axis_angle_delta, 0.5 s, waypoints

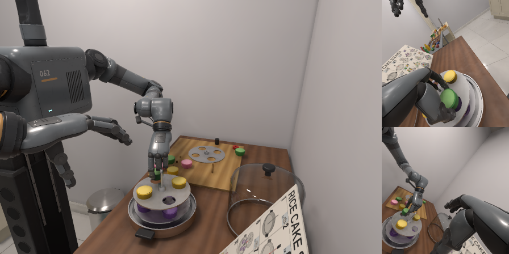R 435 -290 332, 25 44 -86, 44 75 50, 96, tips 17 -13 122, 29 106 123, 6 107 125, -18 107 121. L 441 -4 130, 1 -1 -100, -26 97 -1, 28, tips 16 -15 123, 26 -73 125, 6 -45 63, -13 -42 57. Base. Camera 705 -627 544, -22 91 -35, 97 24 1

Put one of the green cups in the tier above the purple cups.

right position: 0.0 0.0 0.0
left position: -0.3 0.2 -1.6; gripper: 1.3; thumb: 0.3 -1.1 -0.1; index: -0.1 1.0 -0.2; middle: 0.0 0.0 0.0; ring: 0.0 -0.1 -0.1
base: 0.0 0.0 0.0
